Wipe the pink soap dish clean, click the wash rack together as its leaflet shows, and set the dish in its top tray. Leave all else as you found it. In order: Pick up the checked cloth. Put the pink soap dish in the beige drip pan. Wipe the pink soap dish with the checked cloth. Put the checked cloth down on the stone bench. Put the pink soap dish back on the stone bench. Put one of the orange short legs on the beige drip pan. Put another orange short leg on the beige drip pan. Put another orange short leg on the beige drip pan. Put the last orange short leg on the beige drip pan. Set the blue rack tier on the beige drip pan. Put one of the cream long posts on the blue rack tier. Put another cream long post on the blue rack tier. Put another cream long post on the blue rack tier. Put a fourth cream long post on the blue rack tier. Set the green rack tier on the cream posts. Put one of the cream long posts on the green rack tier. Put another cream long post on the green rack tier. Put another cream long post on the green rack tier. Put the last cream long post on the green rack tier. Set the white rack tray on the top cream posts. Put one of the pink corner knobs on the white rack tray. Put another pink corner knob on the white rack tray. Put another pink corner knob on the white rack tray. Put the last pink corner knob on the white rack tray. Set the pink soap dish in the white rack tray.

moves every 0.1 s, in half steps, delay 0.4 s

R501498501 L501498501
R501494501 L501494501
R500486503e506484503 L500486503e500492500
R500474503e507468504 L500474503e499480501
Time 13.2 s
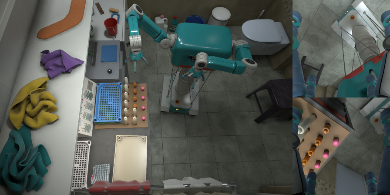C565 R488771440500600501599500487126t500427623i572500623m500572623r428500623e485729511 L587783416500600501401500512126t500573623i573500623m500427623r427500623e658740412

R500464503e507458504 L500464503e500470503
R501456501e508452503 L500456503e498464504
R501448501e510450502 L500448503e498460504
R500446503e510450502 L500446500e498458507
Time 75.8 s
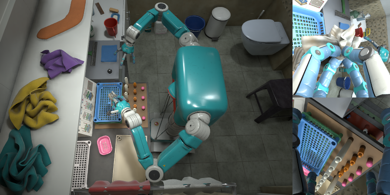C565 R468774452469593479592524470126t500427623i572500623m500572623r428500623e530732519 L461752362449541575446416509002t500508623i508500622m500492621r492500622e517767267

hold
hold
hold
hold
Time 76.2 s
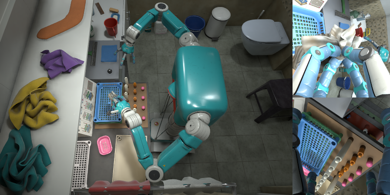C565 R468774452469593479592524470126t500427623i572500623m500572623r428500623e530732519 L461752362449541575446416509002t500508623i508500622m500492621r492500622e517767267

hold
Le502518511
Le505540529
Le507552545
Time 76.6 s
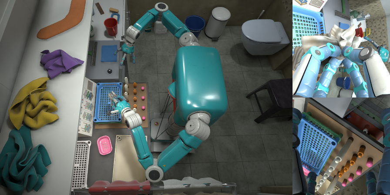C565 R468774452469593479592524470126t500427623i572500623m500572623r428500623e530732519 L461752362449541575446416509002t500508623i508500622m500492621r492500622e517767267

Le507554552
L501498498e508552555
Le507548559
Le508544562
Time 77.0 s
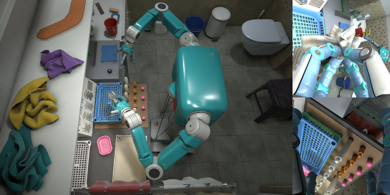C565 R468774452469593479592524470126t500427623i572500623m500572623r428500623e530732519 L461752362449541575446416509002t500508623i508500622m500492621r492500622e517771270

Le507530545
hold
hold
hold
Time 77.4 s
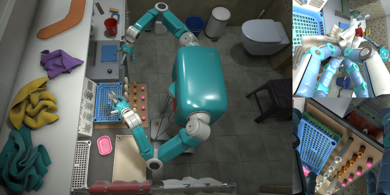C565 R468775452469593479592524470126t500427623i572500623m500572623r428500623e530732519 L461752362449541576446416509002t500508623i508500622m500492621r492500622e519781282

B498500505
B492500517
R504496498 B484500536
L509494497 B478500551
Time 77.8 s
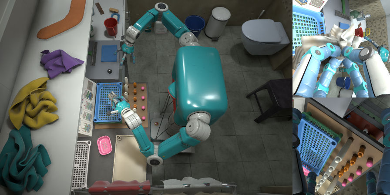C565 R468774452469593479592524470126t500427623i572500623m500572623r428500623e530732519 L461752362449541575446416509002t500508623i508500622m500492621r492500622e519785288

B474501561
R498498499 L500498497 B474503565
B476503567
B481505560
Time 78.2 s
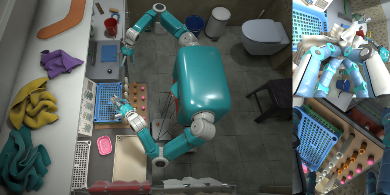C565 R469775445470593477594524476126t500427623i572500623m500572623r428500623e527732517 L467752355444541572446416506002t500508623i508500622m500492621r492500622e527785286

B488506545
L499498501 B495507530
R497500500 B499508521
L499498501 B499508521
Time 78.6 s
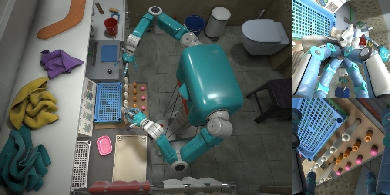C565 R471774431474593473596524489126t500427623i572500623m500572623r428500623e519732509 L483752341435541564446416499002t500508623i509500622m500492621r492500622e552785281

B498509526
B497510537
B497510546
B497511556
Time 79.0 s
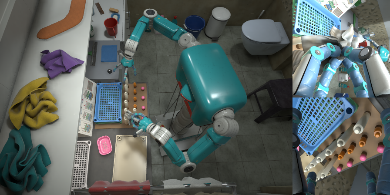C565 R470775423476593471597524496126t500427623i572500623m500572623r428500623e512732504 L488752334431541559446416495002t500508623i509500622m500492620r492500622e564785279

B497512565
R502498499 B497514571
L503498501501498502500 B497516576
L502498499 B497517582
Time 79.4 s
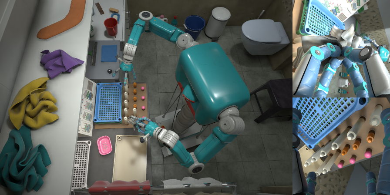C565 R469774412479593469597524506126t500427623i572500623m500572623r428500623e504732498 L496752325425541552447416489002t500508623i509500622m500493620r492500622e574785278

B496519587
L502498499 B496521589
B496523591
R501498498 B496526591
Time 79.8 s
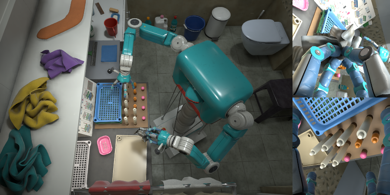C565 R468774389485593465594524524126t500427623i572500623m500572623r428500623e486732482 L510752310416541536450416479002t500508623i509500622m500493620r492500622e596785278

B496528591
B496530587
Lm500538461 B496533578
L500496502 B496535577
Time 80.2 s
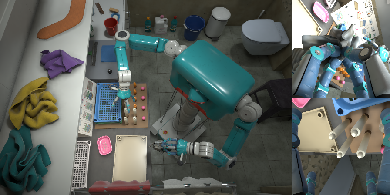C565 R471774362493593463586524545126t500427623i572500623m500572623r428500623e468732456 L531752294410540516457416468002t500508623i509500622m500493620r492500622e622785283

B495537568
B495540561
B495541561
B496544550
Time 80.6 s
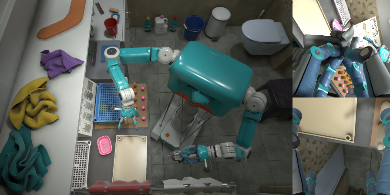C565 R480775336502593462574524563126t500427623i572500623m500572623r428500623e455732424 L553752284409540495465416459002t500508623i509500622m500493620r492500622e647785295

B497546536
R497498503 L498498501 B497547527
B497549513
L497496503 B496549508
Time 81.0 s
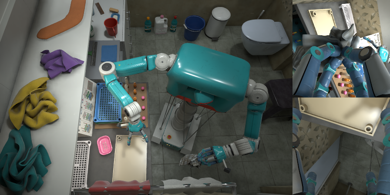C565 R493774314510593464559524577126t500427623i572500623m500572623r428500623e451732397 L576752278412540476474416453002t500508623i509500622m500493620r492500622e664785307

L500496506500500500500
L501496503
hold
hold
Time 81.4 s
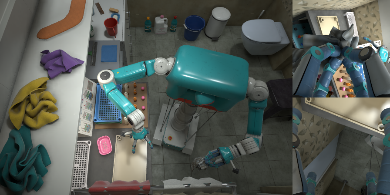C565 R498775306512593465554524581126t500427623i572500623m500572623r428500623e450732384 L583752276414541470478416451002t500508623i509500622m500493620r492500622e670785313

hold
B500500500
E493497
E472490
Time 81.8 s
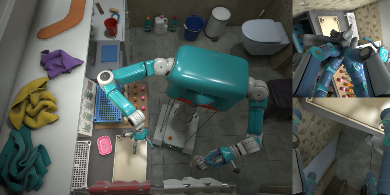C565 R499775305513593465553524581126t500427623i572500623m500572623r428500623e450732382 L584752276414541470478416451002t500508623i509500622m500493620r492500622e671785314

R505498497 L505498504 E441481
R505494504 E408470
R501496504 L501496504 E379461
R498498502 E361455
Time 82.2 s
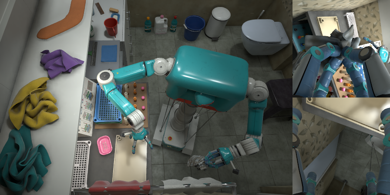C565 R498775305512593464553524581126t500427623i572500623m500572623r428500623e450732383 L583752275414541470477416451002t500508623i509500622m500493620r492500622e670785312

L498498498 E356453
E363455
R499496504 E382461
E411471
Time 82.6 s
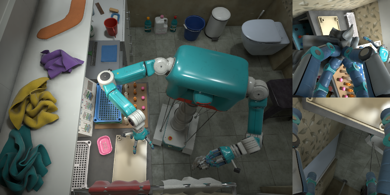C565 R499774305512593464553524581126t500427623i572500623m500572623r428500623e450732382 L584752276414541470478416451002t500508623i509500622m500493620r492500622e671785313

L498498501 E447483
hold
R500498503
hold
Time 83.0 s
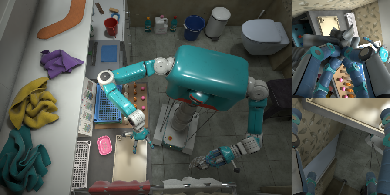C565 R499774306513593464553524581126t500427623i572500623m500572623r428500623e450732382 L584752276414541469478416451002t500508623i509500622m500493620r492500622e671785314

hold
hold
hold
hold
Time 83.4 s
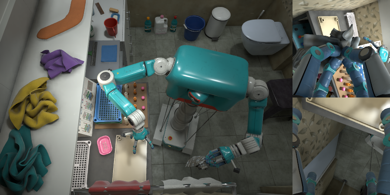C565 R499775306513593465553524581126t500427623i572500623m500572623r428500623e450732382 L584752276414541469478416451002t500508623i509500622m500493620r492500622e671785314

hold
hold
hold
hold
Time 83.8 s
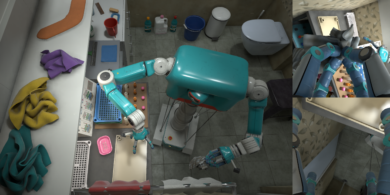C565 R499775306513593465553524581126t500427623i572500623m500572623r428500623e450732382 L584752276414541469478416451002t500508623i509500622m500493620r492500622e671785314

hold
hold
hold
hold
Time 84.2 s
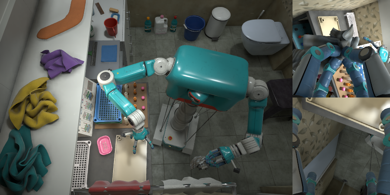C565 R499775306513593465553524581126t500427623i572500623m500572623r428500623e450732382 L584752276414541469478416451002t500508623i509500622m500493620r492500622e671785314

hold
hold
hold
hold
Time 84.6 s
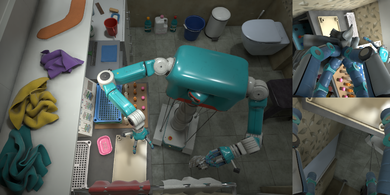C565 R499775306513593464553524581126t500427623i572500623m500572623r428500623e450732382 L584752276414541469478416451002t500508623i509500622m500493620r492500622e671785314

hold
hold
hold
hold
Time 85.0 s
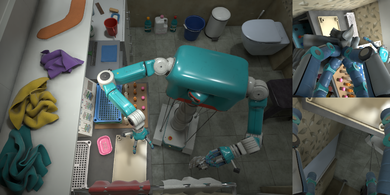C565 R499775306513593464553524581126t500427623i572500623m500572623r428500623e450732382 L584752276414541469478416451002t500508623i509500622m500493620r492500622e671785314

hold
hold
hold
hold
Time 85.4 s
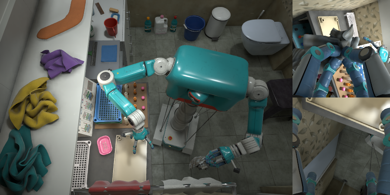C565 R499775306513593465553524582126t500427623i572500623m500572623r428500623e450732382 L584752276414541469478416451002t500508623i509500622m500493620r492500622e671785314

hold
hold
hold
hold
